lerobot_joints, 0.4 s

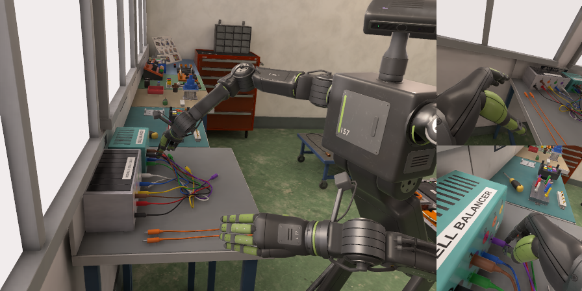R joints 92 65 -124 80 -131 70 -27, 499 -593 42, 42 -15 -90, -32 -95 0, 0, tips 13 38 124, 16 56 126, 7 43 70, -10 41 62, -21 40 56. L joints 32 50 -27 99 102 -43 14, 524 162 192, -2 -85 -53, -96 17 -24, 96, tips 15 12 123, 21 -106 124, 4 -106 125, -13 -107 122, -28 -104 102. Torso joints 456. Base. Camera 872 685 602, -42 -84 -36, -90 42 6
{"right_j1.pos": 92.2, "right_j2.pos": 64.9, "right_j3.pos": -123.8, "right_j4.pos": 80.3, "right_j5.pos": -131.4, "right_j6.pos": 69.5, "right_j7.pos": -26.9, "right_grip.pos": 0, "right_thumb_x.pos": 12.6, "right_thumb_y.pos": 37.7, "right_thumb_z.pos": 123.9, "right_index_x.pos": 15.9, "right_index_y.pos": 56.2, "right_index_z.pos": 125.8, "right_middle_x.pos": 6.7, "right_middle_y.pos": 43.2, "right_middle_z.pos": 69.8, "right_ring_x.pos": -9.7, "right_ring_y.pos": 41.0, "right_ring_z.pos": 62.1, "right_little_x.pos": -21.4, "right_little_y.pos": 39.7, "right_little_z.pos": 56.3, "left_j1.pos": 31.7, "left_j2.pos": 49.9, "left_j3.pos": -26.9, "left_j4.pos": 98.8, "left_j5.pos": 101.8, "left_j6.pos": -42.6, "left_j7.pos": 13.7, "left_grip.pos": 100, "left_thumb_x.pos": 15.0, "left_thumb_y.pos": 12.0, "left_thumb_z.pos": 123.1, "left_index_x.pos": 21.1, "left_index_y.pos": -105.7, "left_index_z.pos": 124.2, "left_middle_x.pos": 4.0, "left_middle_y.pos": -106.2, "left_middle_z.pos": 125.3, "left_ring_x.pos": -12.6, "left_ring_y.pos": -106.9, "left_ring_z.pos": 121.5, "left_little_x.pos": -28.2, "left_little_y.pos": -104.4, "left_little_z.pos": 102.2, "t1.pos": 455.8, "forward.pos": 0.0, "left.pos": 0.0, "turn_left.pos": 0.0}

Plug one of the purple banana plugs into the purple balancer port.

{"right_j1.pos": 92.0, "right_j2.pos": 64.4, "right_j3.pos": -123.4, "right_j4.pos": 79.0, "right_j5.pos": -131.5, "right_j6.pos": 68.3, "right_j7.pos": -27.3, "right_grip.pos": 0, "right_thumb_x.pos": 15.4, "right_thumb_y.pos": 44.7, "right_thumb_z.pos": 121.8, "right_index_x.pos": 17.7, "right_index_y.pos": 46.2, "right_index_z.pos": 122.5, "right_middle_x.pos": 6.7, "right_middle_y.pos": 43.1, "right_middle_z.pos": 69.8, "right_ring_x.pos": -9.8, "right_ring_y.pos": 41.0, "right_ring_z.pos": 62.2, "right_little_x.pos": -20.8, "right_little_y.pos": 39.7, "right_little_z.pos": 56.0, "left_j1.pos": 31.8, "left_j2.pos": 49.9, "left_j3.pos": -27.0, "left_j4.pos": 98.6, "left_j5.pos": 101.8, "left_j6.pos": -42.6, "left_j7.pos": 13.7, "left_grip.pos": 100, "left_thumb_x.pos": 15.0, "left_thumb_y.pos": 11.9, "left_thumb_z.pos": 123.1, "left_index_x.pos": 21.1, "left_index_y.pos": -105.6, "left_index_z.pos": 124.2, "left_middle_x.pos": 4.0, "left_middle_y.pos": -106.2, "left_middle_z.pos": 125.3, "left_ring_x.pos": -12.6, "left_ring_y.pos": -106.9, "left_ring_z.pos": 121.5, "left_little_x.pos": -28.2, "left_little_y.pos": -104.3, "left_little_z.pos": 102.2, "t1.pos": 455.7, "forward.pos": 0.2, "left.pos": -0.1, "turn_left.pos": 0.1}
